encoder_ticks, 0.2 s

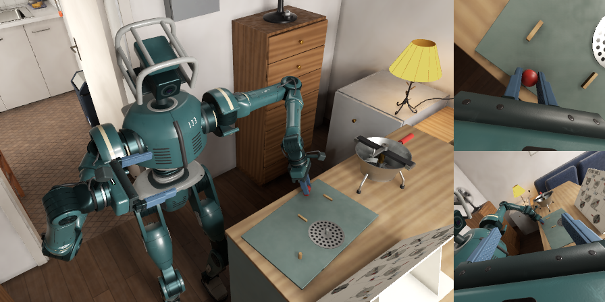R joints 70 40 -15 91 -50 88 -15, 424 -168 457, -8 99 -15, 97 4 -25, 110. L joints 85 94 -101 133 -120 75 81, 343 405 40, 28 20 -94, 59 -81 0, 26. Torso joints 427. Base. Camera 1027 -327 978, -69 39 -61, 52 85 -4
2843,2499,1878,3081,1485,3048,1877,110,3019,3113,902,3562,678,2896,2971,26,427,0,0,2048

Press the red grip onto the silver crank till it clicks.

2843,2499,1878,3082,1485,3048,1877,110,3024,3116,910,3564,688,2905,2966,1,427,0,0,2048
